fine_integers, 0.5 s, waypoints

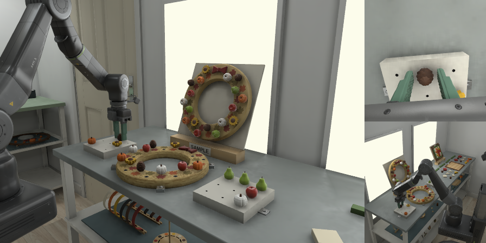R 584 3 47, 0 0 -100, -24 -97 0, 41. Base. Camera -280 -783 384, 85 48 -23, 49 -87 0
58401,320,4739,31157,-3866,-7,4052,0,0,0

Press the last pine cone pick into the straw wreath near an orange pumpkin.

58365,284,4567,31159,-3865,0,1452,0,2,0
